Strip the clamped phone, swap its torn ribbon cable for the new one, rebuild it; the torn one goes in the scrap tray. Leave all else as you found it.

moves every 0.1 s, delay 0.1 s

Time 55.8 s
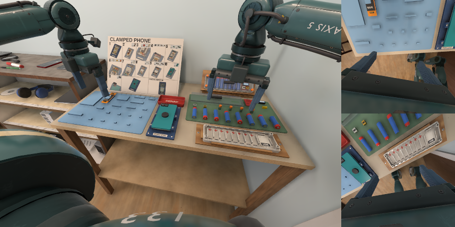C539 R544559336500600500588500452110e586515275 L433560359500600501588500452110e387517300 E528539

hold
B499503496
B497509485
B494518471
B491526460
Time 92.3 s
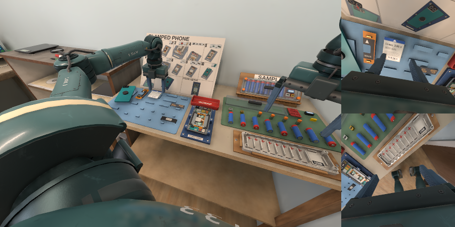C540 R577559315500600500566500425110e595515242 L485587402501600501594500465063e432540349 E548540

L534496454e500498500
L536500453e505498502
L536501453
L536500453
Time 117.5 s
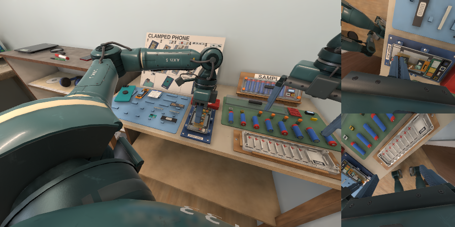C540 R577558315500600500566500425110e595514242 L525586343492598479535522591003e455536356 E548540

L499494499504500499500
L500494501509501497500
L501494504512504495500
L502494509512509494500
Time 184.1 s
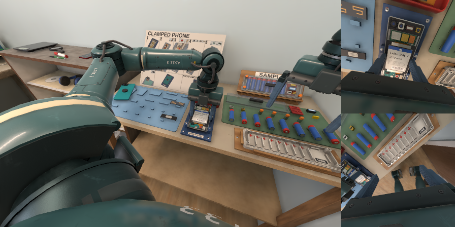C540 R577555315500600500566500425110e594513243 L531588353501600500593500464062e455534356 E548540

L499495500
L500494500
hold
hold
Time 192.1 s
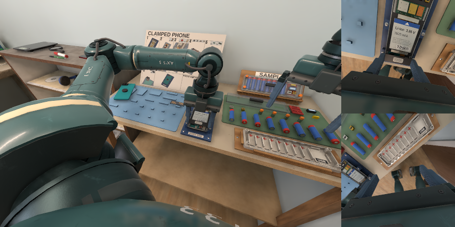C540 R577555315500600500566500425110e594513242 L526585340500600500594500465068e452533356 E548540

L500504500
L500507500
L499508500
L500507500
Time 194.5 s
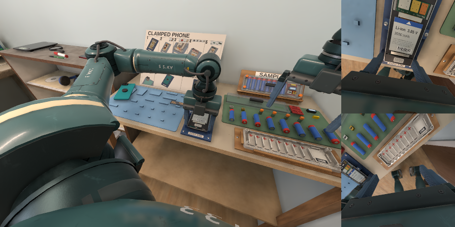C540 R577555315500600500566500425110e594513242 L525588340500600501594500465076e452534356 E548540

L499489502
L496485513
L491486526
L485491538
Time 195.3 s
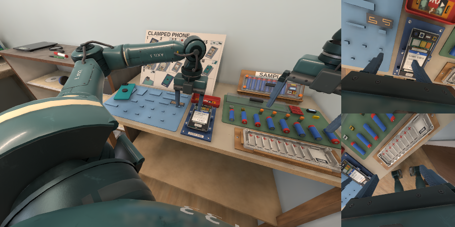C540 R577555315500600500566500425110e594513242 L517582362501600500594499465076e443535354 E548540

L481503550
L484511540
L489518529
L494519517
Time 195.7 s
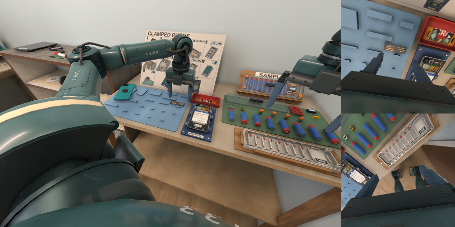C540 R577556315500600500566500425110e594513242 L510585381501600500594499465076e441536353 E548540

L497515507
L500508501
L500503500
hold
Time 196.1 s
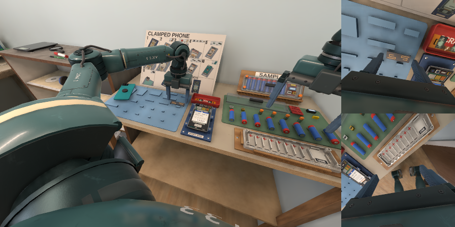C540 R577555315500600500566500425110e594513242 L509590384501600500594499465076e440537353 E548540

hold
L500504499
L500509499
L500510499
L500508500
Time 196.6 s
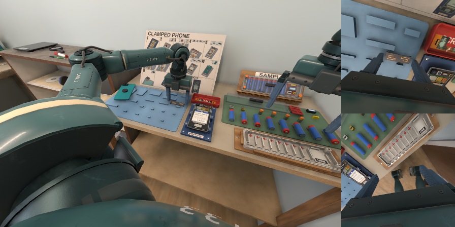C540 R577555315500600500566500425110e594513242 L509592384501600500594500465076e440538353 E548540

L500505500
hold
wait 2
L500500500500500500460
L500500500500500500460
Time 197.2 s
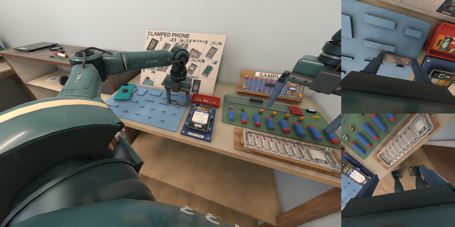C540 R577555315500600500566500425110e594513242 L509594384501600500594500465076e440539353 E548540

L500500500500500500460
L500500500500500500490
L500500500500500500490
L500500500500500500490
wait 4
L500495500
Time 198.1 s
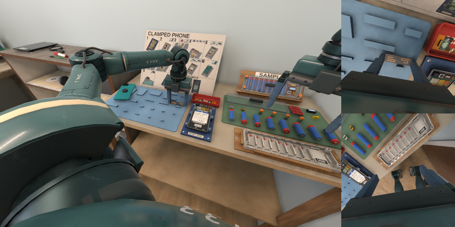C540 R577555315500600500566500425110e594513242 L509594384501600500594500465068e440539353 E548540

L501489499
L505480497
L511475493
L523476486
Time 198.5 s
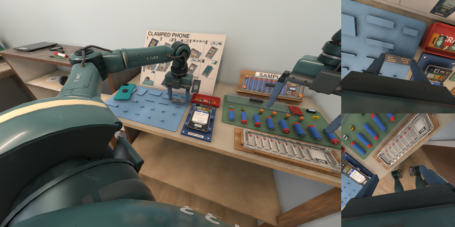C540 R577555315500600500566500425110e594513242 L510588383501600500594499465068e441538353 E548540

L533483478e524489506
L539491474
L541497473
L537502475
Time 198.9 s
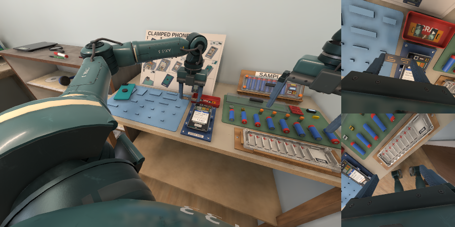C540 R577555315500600500566500425110e594513243 L524582374500600501594500465068e449534355 E548540

L531504480
L520506487
L510508493
L503506497
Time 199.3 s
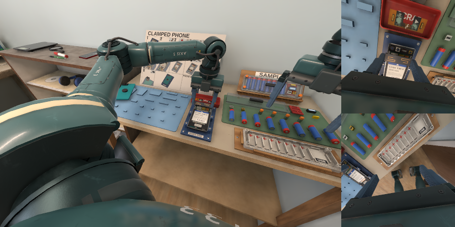C540 R577555315500600500566500425110e594513242 L535584366500600500594500465068e460533357 E548540

L501502499500501500500
hold
hold
L500503500
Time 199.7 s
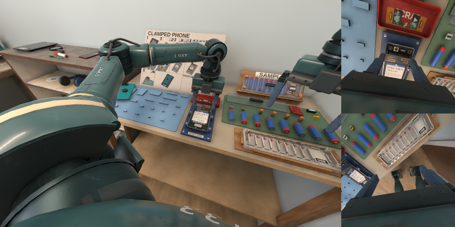C540 R577555315500600500566500425110e594513242 L535585366500600500593500464068e461534357 E548540

L500506500
L500508500
L500508500
L500508500
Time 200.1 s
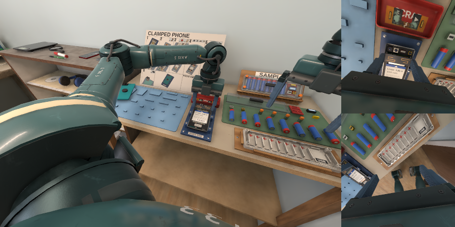C540 R577555315500600500566500425110e594513242 L535587366500600500593500464068e461534357 E548540

L500509500
L500511500
L500513499
hold
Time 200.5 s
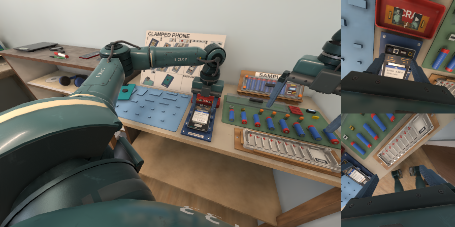C540 R577555315500600500566500425110e594513243 L536588366500600501593500464068e461535357 E548540

hold
L500510499
L500507499
L500504499
L500502499
L500501499
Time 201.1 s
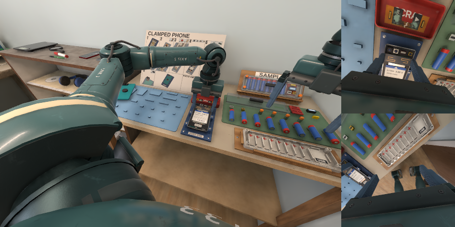C540 R577555315500600500566500425110e594513243 L535588366500600501593500464068e461535357 E548540

hold
hold
L500501499500501501510
L500501499500501501508
hold
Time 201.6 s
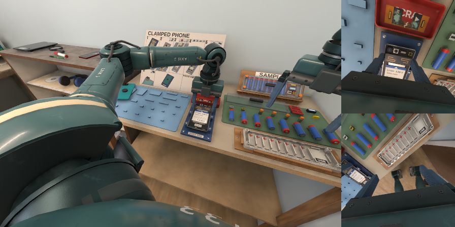C540 R577555315500600500566500425110e594513242 L535588366500600501593500464075e461535357 E548540

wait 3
L501498500
L501496500
L500494500
L499495500
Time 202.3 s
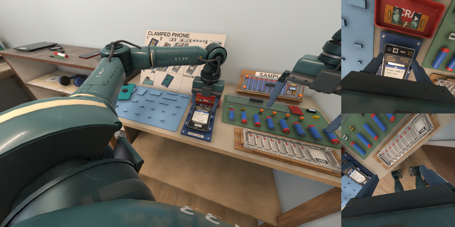C540 R577555315500600500566500425110e594513242 L536587365500600501593501463076e461535357 E548540

L500497501
L500499501
L500500500
hold
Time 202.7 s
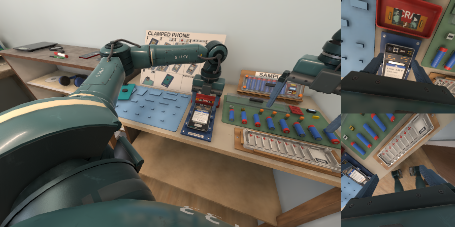C540 R577555315500600500566500425110e594513242 L535586366500600501593501463076e461534357 E548540

L500500500500500500474
hold
hold
hold
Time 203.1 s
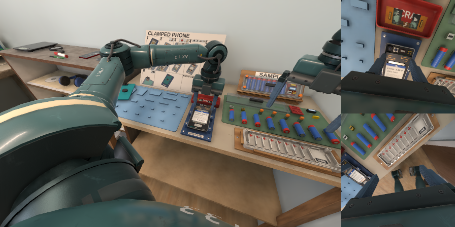C540 R577555315500600500566500425110e594513242 L535586366500600501593501463057e461534357 E548540

hold
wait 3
L500503500
L500505501499500499500
L500508501
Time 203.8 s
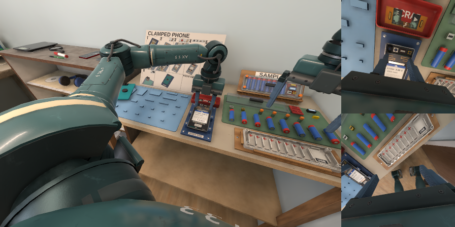C540 R577555315500600500566500425110e594513242 L536586366500600501593501463050e461534357 E548540

L500508501
L500510500e500500500
L500513500
hold
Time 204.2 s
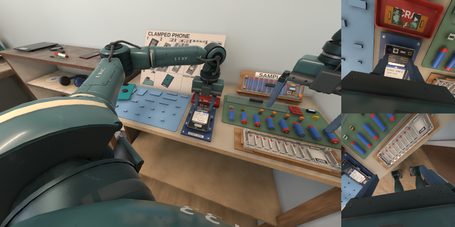C540 R577555315500600500566500425110e594513243 L536587366501600500593500463050e461535357 E548540

hold
L499511500
L500508500
L500505500
L500502500
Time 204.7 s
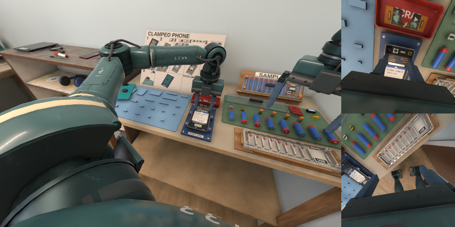C540 R577555315500600500566500425110e594513243 L536587366500600500593500463050e461534357 E548540

hold
hold
hold
L500497500500500500534
L498492501500499500500
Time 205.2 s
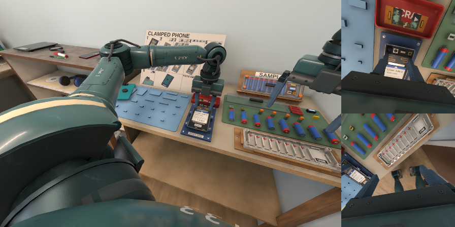C540 R577555315500600500566500425110e594513243 L536587366500600500593500463050e461534357 E548540

L489487505
L478487510500498500500
L466491515500496500500
L457496519500495500500
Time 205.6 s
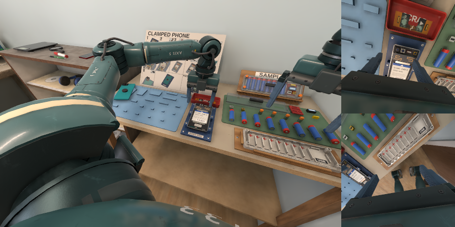C540 R577555315500600500566500425110e594513242 L529582369500600500594500466084e457533356 E548540

L451499522500495500500
L450499523500495500500
L450500523500495500500
L450500523500495500500
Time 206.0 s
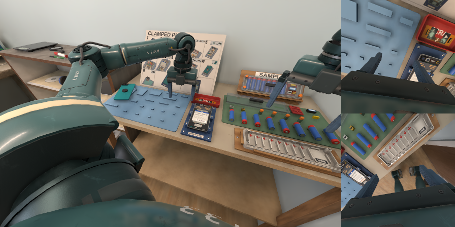C540 R577555315500600500566500425110e594513242 L510582378501600500596499473084e441536353 E548540

L449500522500495500500
L450500522500494501500
L450500522500494501500
L450500523500495500500
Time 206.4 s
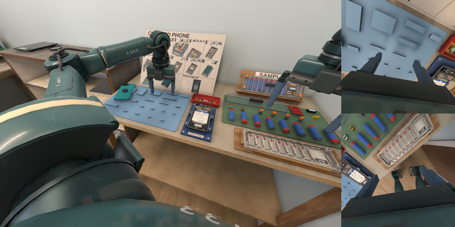C540 R577555315500600500566500425110e594513242 L489582387501600500598499480084e428538347 E548540

L450500522500495500500
L450501522501495501500
L450501522501495501500
L451500522500495500500
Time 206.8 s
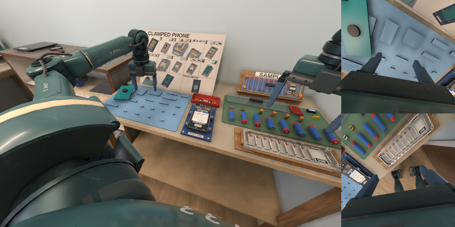C540 R577555315500600500566500425110e594513242 L468582397501600500599499487084e419540342 E548540

L450500523500494500500
L452501522500495500500
L457506519500496501500
L465511515501496501500
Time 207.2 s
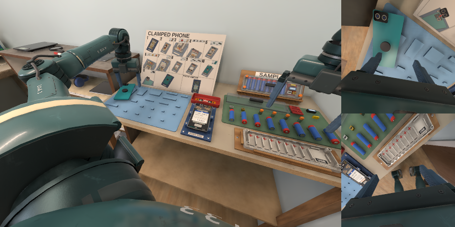C540 R577555315500600500566500425110e594513242 L448582406501600500600499495084e416541340 E548540

L478513510
L490512505
L498508502
L500503500
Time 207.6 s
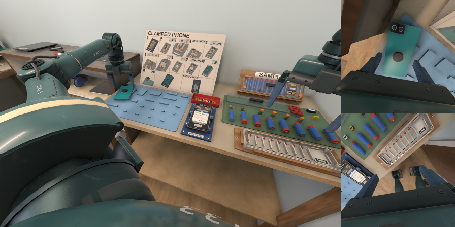C540 R577555315500600500566500425110e594513242 L440587410501600501600499498084e416541339 E548540

hold
hold
L500505500
L500510499
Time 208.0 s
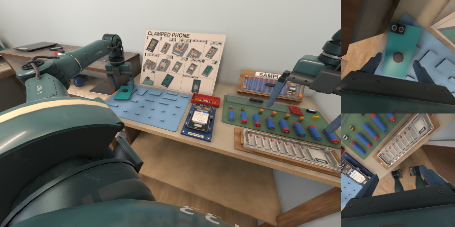C540 R577555315500600500566500425110e594513242 L440588410501600501600499498084e415541339 E548540

L500512499
L500510499
hold
L500502500
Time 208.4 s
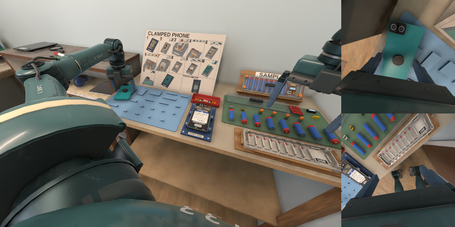C540 R577555315500600500566500425110e594513242 L440592409500600501600500498084e415541338 E548540

hold
hold
L500500500500500500460
L500500500500500500460
L500500500500500500460
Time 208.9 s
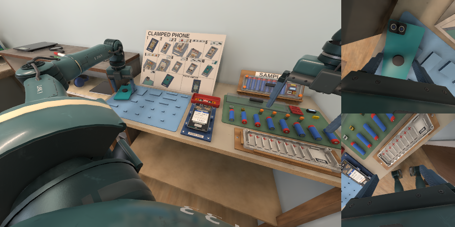C540 R577555315500600500566500425110e594513242 L440592409501600501600499498077e415541338 E548540

L500500500500500500490
L500500500500500500490
L500500500500500500490
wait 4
L500494500
L501487499
L508479495
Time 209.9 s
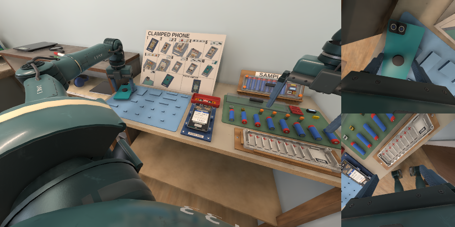C540 R577555315500600500566500425110e594513242 L440591409501600501600499498075e415541338 E548540

L517475491500502500500
L530478483499503500500
L541486476499504500500
L546494473500505500500
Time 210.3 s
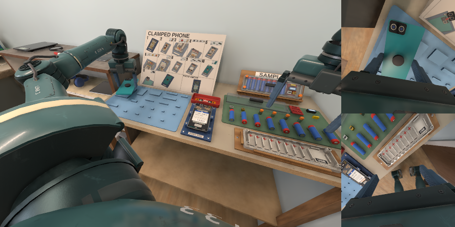C540 R577555315500600500566500425110e594513242 L449582404500600501600500495075e415541338 E548540

L547498472500505499500
L548500471499505499500
L548501471499505500500
L548500472500506500500
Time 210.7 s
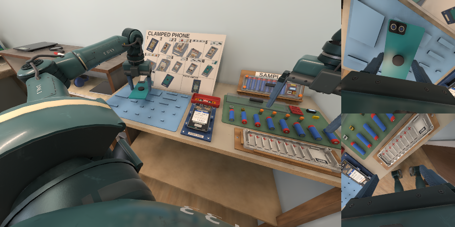C540 R577555315500600500566500425110e594513242 L468581392500600501599500488075e416541339 E548540

L548500472500506499500
L548500472499505499500
L548500471499505500500
L548500471500505500500e525495515
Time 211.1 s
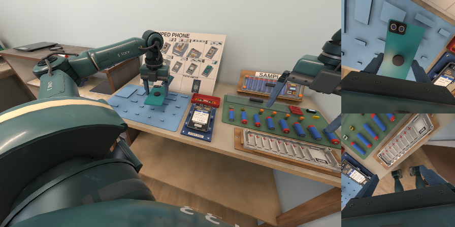C540 R577555315500600500566500425110e594513242 L488581380501600500598500480075e422540344 E548540

L548500471500505500500e528494515
L547500472500505499500e531495515
L548500472500505499500e535496515
L548500472499505500500e536495514
